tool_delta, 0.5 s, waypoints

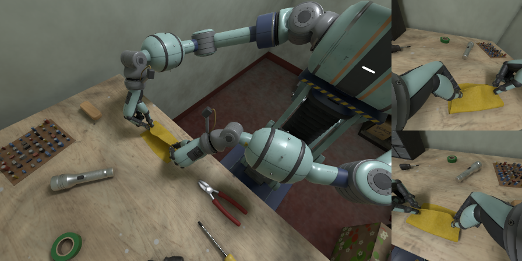R -119 542 374, 52 84 -15, -67 29 -69, 0, tips 16 40 126, 18 53 126, 6 45 62, -10 43 55. L -30 542 285, -45 73 52, 62 -16 77, 0, tips 15 -38 125, 17 -48 125, 6 -45 63, -10 -43 56. Camera 583, 8 83 56, 100 -9 0

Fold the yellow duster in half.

R497527508514499507500t501519493i502482493m500499500r500500500 L491475511495500495500t502481493i503515494m500500500r500500500
